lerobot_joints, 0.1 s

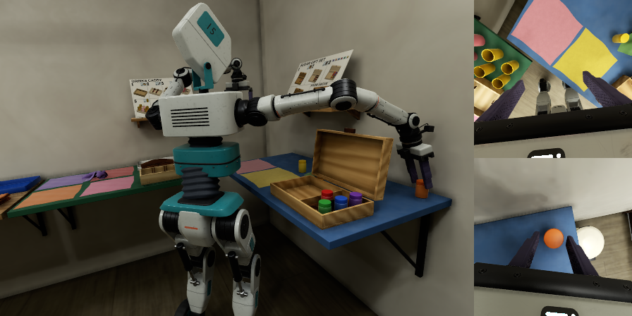R joints 41 103 -79 58 -67 49 -160, 214 -846 861, 12 -29 -95, -92 -40 0, 59. L joints 128 4 -100 68 -52 98 -116, 441 -17 1162, 0 0 -100, 0 -100 0, 128. Torso joints 355. Base. Camera -890 -520 1234, 90 37 -23, 36 -93 -8
{"right_j1.pos": 41.1, "right_j2.pos": 103.2, "right_j3.pos": -78.5, "right_j4.pos": 58.1, "right_j5.pos": -66.7, "right_j6.pos": 48.7, "right_j7.pos": -160.4, "right_grip.pos": 46, "left_j1.pos": 128.0, "left_j2.pos": 3.7, "left_j3.pos": -100.0, "left_j4.pos": 68.5, "left_j5.pos": -52.2, "left_j6.pos": 97.8, "left_j7.pos": -116.0, "left_grip.pos": 100, "t1.pos": 355.3, "forward.pos": 0.0, "left.pos": 0.0, "turn_left.pos": 0.0}

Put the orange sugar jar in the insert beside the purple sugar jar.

{"right_j1.pos": 41.1, "right_j2.pos": 103.2, "right_j3.pos": -78.5, "right_j4.pos": 58.2, "right_j5.pos": -66.7, "right_j6.pos": 48.7, "right_j7.pos": -160.4, "right_grip.pos": 15, "left_j1.pos": 128.0, "left_j2.pos": 3.7, "left_j3.pos": -100.0, "left_j4.pos": 68.5, "left_j5.pos": -52.2, "left_j6.pos": 97.8, "left_j7.pos": -116.0, "left_grip.pos": 100, "t1.pos": 355.3, "forward.pos": 0.0, "left.pos": 0.0, "turn_left.pos": 0.0}
